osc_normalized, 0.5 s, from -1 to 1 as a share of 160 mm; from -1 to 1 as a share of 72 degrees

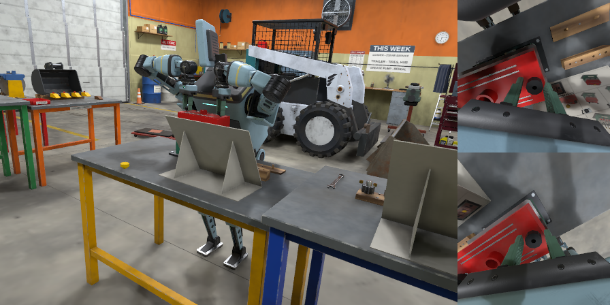R 310 -84 1038, 1 0 -100, -34 -94 0, 42. L 309 131 1039, 2 0 -100, 55 84 1, 42. Base. Camera 1580 1002 1269, -81 -52 -27, -55 83 6

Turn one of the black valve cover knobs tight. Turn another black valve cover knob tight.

[-0.003, 0.000, 0.006, -0.002, 0.006, 0.789, 0.23, -0.005, 0.001, 0.002, -0.005, 0.007, 0.779, 0.24, 0.000, 0.000, 0.000]
